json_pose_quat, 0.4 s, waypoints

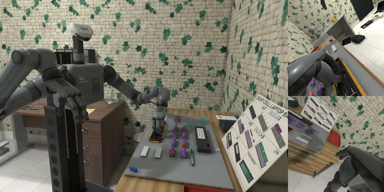R 399 -404 237, 0 -1 -100, 100 -1 0, 96, tips 17 -13 122, 29 106 123, 6 107 125, -18 107 121. L 547 43 41, 7 -8 -99, -21 97 -10, 16, tips 16 -29 124, 25 -62 125, 6 -62 125, -13 -40 66. Base. Camera 922 -881 461, -43 87 -22, 89 45 2
{"right": {"position": [0.399, -0.404, 0.237], "rotation": [0.003, 0.709, 0.705, -0.002], "gripper": 0.096, "thumb": [0.017, -0.013, 0.122], "index": [0.029, 0.106, 0.123], "middle": [0.006, 0.107, 0.125], "ring": [-0.018, 0.107, 0.121]}, "left": {"position": [0.547, 0.043, 0.041], "rotation": [0.033, -0.105, 0.993, -0.045], "gripper": 0.016, "thumb": [0.016, -0.029, 0.124], "index": [0.025, -0.062, 0.125], "middle": [0.006, -0.062, 0.125], "ring": [-0.013, -0.040, 0.066]}, "base": [0.000, 0.000, 0.000]}

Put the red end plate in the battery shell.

{"right": {"index": [0.029, 0.106, 0.124]}, "left": {"position": [0.549, 0.060, 0.070], "gripper": 0.003, "thumb": [0.018, -0.041, 0.121], "index": [0.025, -0.056, 0.123], "middle": [0.006, -0.057, 0.123], "ring": [-0.013, -0.040, 0.064]}}
